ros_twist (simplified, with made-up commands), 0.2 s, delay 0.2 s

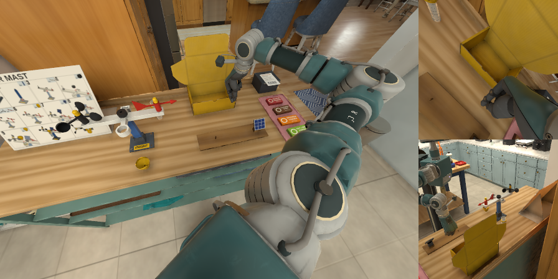R 393 -480 138, -40 14 -90, 86 -29 -43, 0, tips 11 50 121, 23 45 124, 6 44 70, -10 41 62, -21 40 56. Base. Head -44 56. Camera 103 -56 560, 41 -38 -83, -69 -73 0

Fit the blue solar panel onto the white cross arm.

twist: {linear: {x: -0.157, y: -0.063, z: -0.014}, angular: {x: 0.10, y: 0.09, z: -0.27}}
gripper: {position: 0.000}
thumb: {thumb_x: 0.000, thumb_y: 0.000, thumb_z: 0.000}
index: {index_x: 0.000, index_y: 0.000, index_z: 0.000}
middle: {middle_x: 0.000, middle_y: 0.000, middle_z: 0.017}
ring: {ring_x: 0.000, ring_y: -0.004, ring_z: 0.017}
little: {little_x: -0.004, little_y: -0.001, little_z: 0.012}
cmd_vel: {linear: {x: 0.000, y: 0.000}, angular: {z: 0.00}}
head: {pan: 0.00, tilt: 0.00}
